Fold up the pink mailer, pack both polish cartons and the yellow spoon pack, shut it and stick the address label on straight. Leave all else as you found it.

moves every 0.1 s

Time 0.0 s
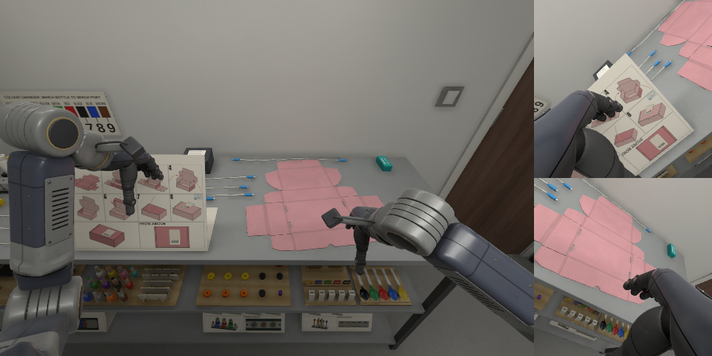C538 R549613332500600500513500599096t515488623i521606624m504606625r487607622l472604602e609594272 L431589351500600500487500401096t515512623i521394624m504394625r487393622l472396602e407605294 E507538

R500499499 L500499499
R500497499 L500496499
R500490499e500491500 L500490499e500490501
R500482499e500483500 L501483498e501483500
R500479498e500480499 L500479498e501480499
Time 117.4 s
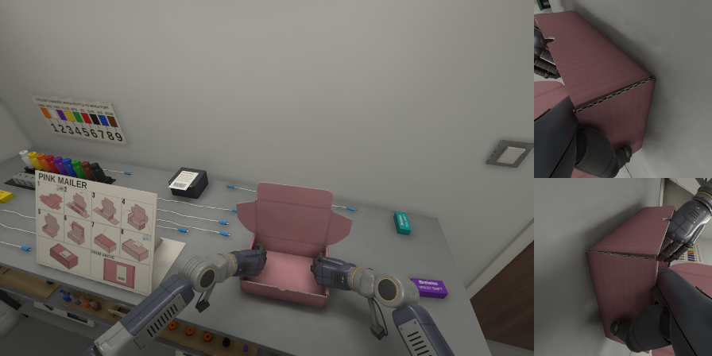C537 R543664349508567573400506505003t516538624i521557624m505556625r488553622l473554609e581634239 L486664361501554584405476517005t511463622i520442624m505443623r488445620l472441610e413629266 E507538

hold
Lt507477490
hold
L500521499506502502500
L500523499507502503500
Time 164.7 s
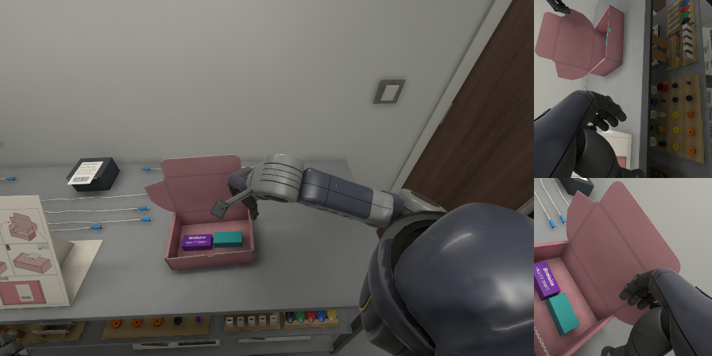C545 R486616344499599511440491579065t515506624i520587625m504586625r487587622l472589609e575599320 L376636262472591532425500434067t515494624i521413625m504413625r488412621l473412609e408610170 E468545

R514466509505477497500
R509467515505477496500
R503468521505476497500
R499469526505476497500
R496470529505477497500
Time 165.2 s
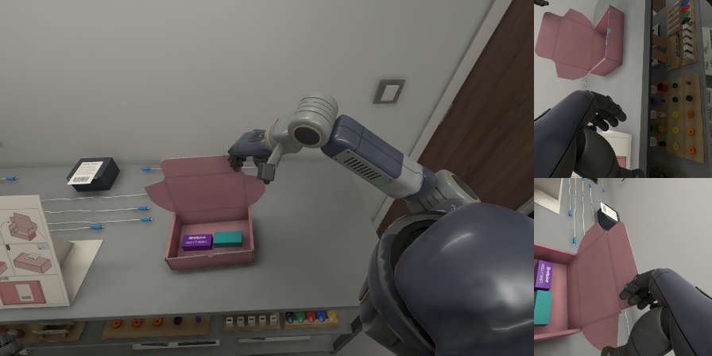C545 R490598354499598521411490544065t515506624i520587625m504586625r487587622l472589609e582587322 L376636262472591532425500434067t515494624i521413625m504413625r488412621l473412609e408610170 E468545

R495471529505478497500
R496476525505481498500
R497482519504486499500e492486510
R499490509502492499500
hold
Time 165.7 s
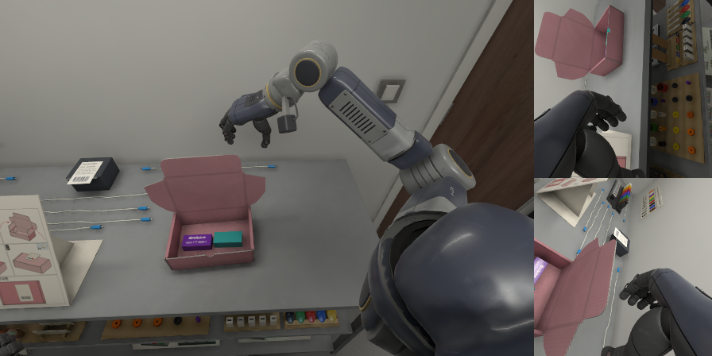C545 R488586366495596526401491514065t515506624i520587625m504586625r487587622l472589609e578579328 L376636262472591532425500434067t515494624i521413625m504413625r488412621l473412609e408610170 E468545

R501500499
hold
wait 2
B500501500
B501504499
B502509497
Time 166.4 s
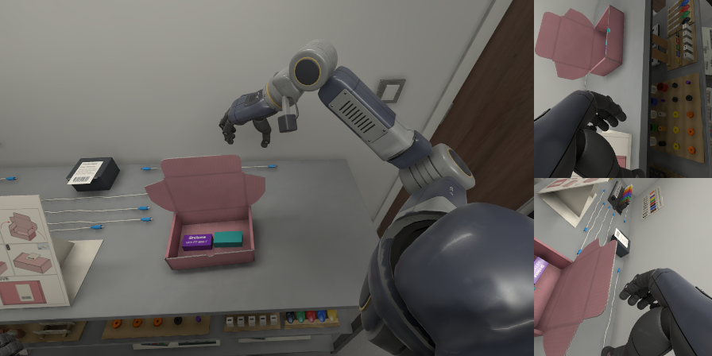C545 R488586366495596526401491514065t515506624i520587625m504586625r487587622l472589609e577579328 L376636262472591532425500434067t515494624i521413625m504413625r488412621l473412609e408610170 E468545

B503514495
B504518494
R498499498501500500500 B505522493
R499499498 B506526491
B507531489
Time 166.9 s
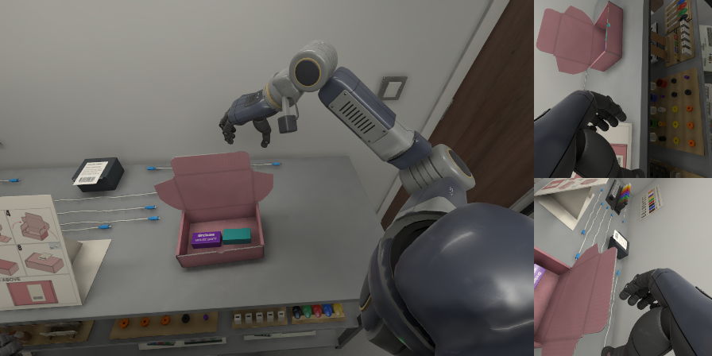C545 R488586366495596527401491514065t515506624i520587625m504586625r487587622l472589609e577579328 L376636262472591532425500434067t515494624i521413625m504413625r488412621l473412609e408610170 E468545

B508535488
B509538487
B510542486
B511546485
B512549484
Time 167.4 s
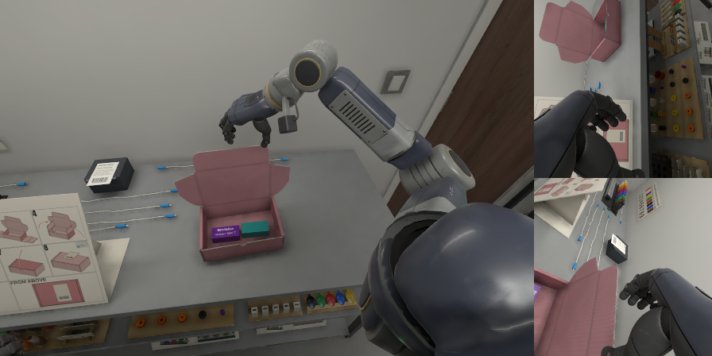C545 R488586366495596527401491514065t515506624i520587625m504586625r487587622l472589609e575579326 L376636262472591532425500434067t515494624i521413625m504413625r488412621l473412609e405610169 E468545

B513552483
B513555481
B514558480
B514560480
B515562479
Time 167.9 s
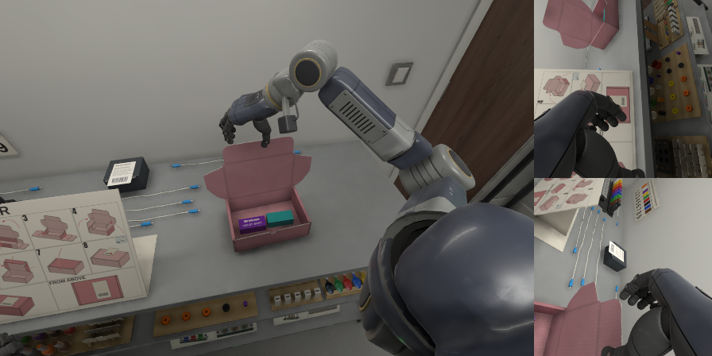C545 R488586366495596527401491514065t515506624i520587625m504586625r487587622l472589609e577579328 L376636262472591532425500434067t515494624i521413625m504413625r488412621l473412609e408610170 E468545

B516564478
B516566478
B516567478
B517568477
B517569476
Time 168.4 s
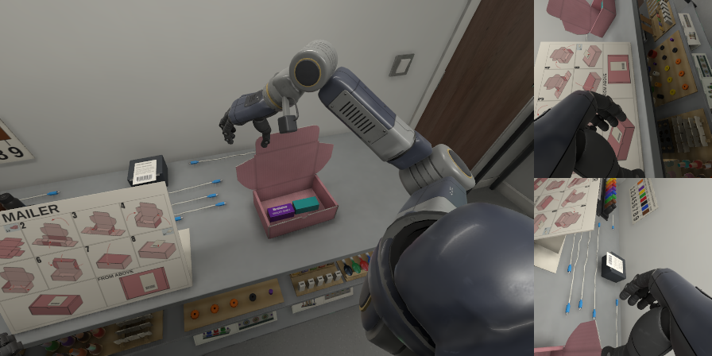C545 R488586366495596527401491514065t515506624i520587625m504586625r487587622l472589609e575579326 L376636262472591532425500434067t515494624i521413625m504413625r488412621l473412609e404610170 E468545

B517569476
B517569477
B517569477
B517569477
B517568477
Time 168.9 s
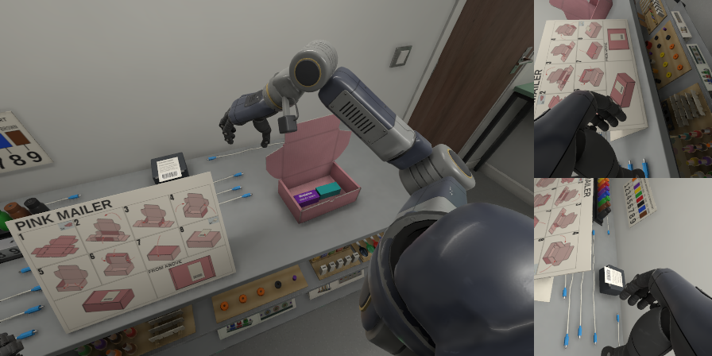C545 R488586366495596527401491514065t515506624i520587625m504586625r487587622l472589609e575579326 L376636262472591532425500434067t515494624i521413625m504413625r488412621l473412609e404610170 E468545

B516567477
B516566478
B515564478
B515562479
B515560480
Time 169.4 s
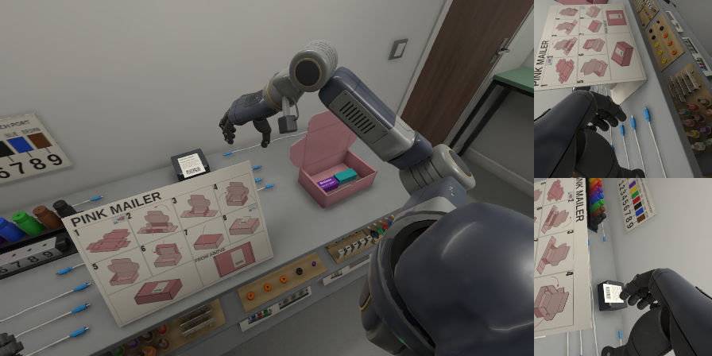C545 R488586366495596527401491514065t515506624i520587625m504586625r487587622l472589609e578579328 L376636262473591532425501434067t515494624i521413625m504413625r488412621l473412609e408610170 E468545

B514558481
B513555481
B512552482
B512549483
B511546485
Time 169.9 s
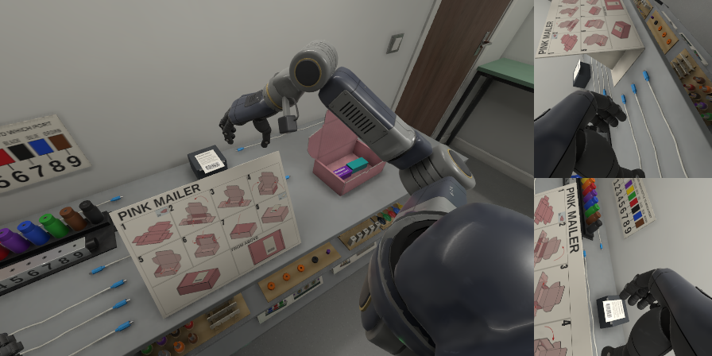C545 R488586366495596527401491514065t515506624i520587625m504586625r487587622l472589609e576579327 L376636262473591532425501434067t515494624i521413625m504413625r488412621l473412609e406610170 E468545

B510542486
B509538487
B508535488
B507531489
B506527491
